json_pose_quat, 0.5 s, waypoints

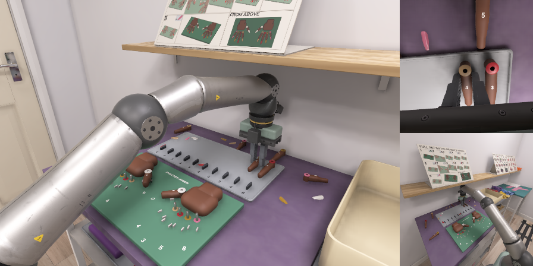R 718 -106 21, 0 0 -100, -1 -100 0, 16. Base. Camera 125 -398 414, 68 60 -42, 65 -76 -2
{"arm": {"position": [0.718, -0.106, 0.021], "rotation": [0.000, 1.000, -0.003, -0.001], "gripper": 0.016}, "base": [0.000, 0.000, 0.000]}

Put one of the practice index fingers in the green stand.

{"arm": {"position": [0.696, -0.101, 0.042], "rotation": [0.000, 0.999, -0.012, 0.051], "gripper": 0.000}}
